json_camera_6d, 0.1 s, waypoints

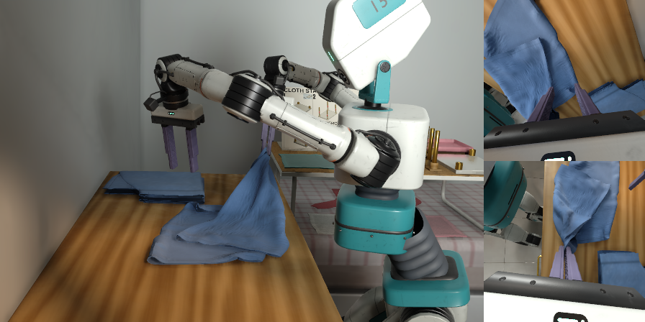R 70 -28 1714, -13 98 -13, -99 -12 4, 4. L -151 10 1520, 7 90 42, -89 -13 44, 52. Base. Camera 1288, 4 -98 -22
{"right": {"position": [0.070, -0.028, 1.714], "rotation": [-0.025, -0.130, -0.991, -0.992, -0.121, 0.041], "gripper": 0.004}, "left": {"position": [-0.151, 0.010, 1.520], "rotation": [-0.455, 0.406, -0.793, -0.888, -0.134, 0.441], "gripper": 0.052}, "base": [0.000, 0.000, 0.000]}

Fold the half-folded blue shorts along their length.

{"right": {"position": [0.066, -0.027, 1.707], "rotation": [-0.023, -0.131, -0.991, -0.992, -0.123, 0.039], "gripper": 0.000}, "left": {"position": [-0.151, 0.012, 1.515], "rotation": [-0.455, 0.406, -0.792, -0.887, -0.134, 0.441], "gripper": 0.052}, "base": [0.000, 0.000, -0.015]}
